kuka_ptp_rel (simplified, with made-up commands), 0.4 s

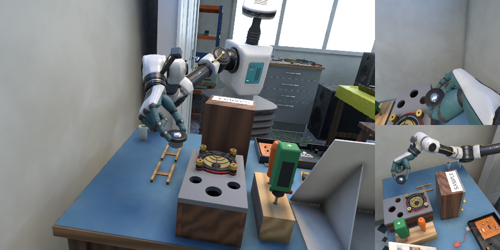R joints 50 54 78 51 -68 56, 625 -581 208, 56 45 -70, 62 -78 0, 31, tips 16 15 124, 14 77 125, 6 45 63, -10 43 55, -22 42 51. Torso joints 227. Base. Camera 1179 -767 456, -87 34 -36, 34 94 7

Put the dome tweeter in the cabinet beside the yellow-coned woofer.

PTP_REL {A1 -0.66, A2 0.56, A3 1.08, A4 0.30, A5 0.03, A6 0.80}
GRIP(15.8)
SET_base({forward 23.7, left -39.1, turn_left 7.57})
